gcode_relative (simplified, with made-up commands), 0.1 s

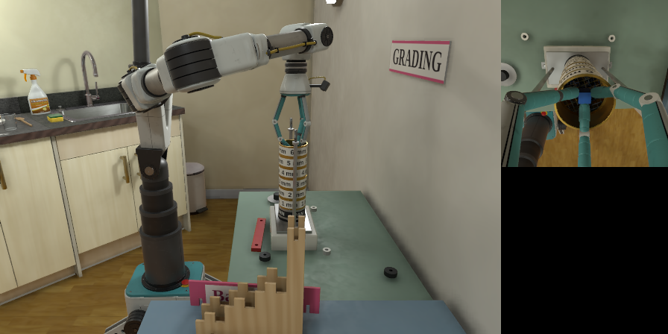R 486 -291 278, -1 -9 -100, -52 -85 8, 17, tips 0 -15 199, 13 9 199, -12 7 199. Base. Camera 355 -1303 569, 0 95 -33, 100 -1 -2

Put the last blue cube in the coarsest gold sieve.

G91 G1 X0.2 Y0.0 Z2.3 A0.0 B0.0 C0.0 S1.3
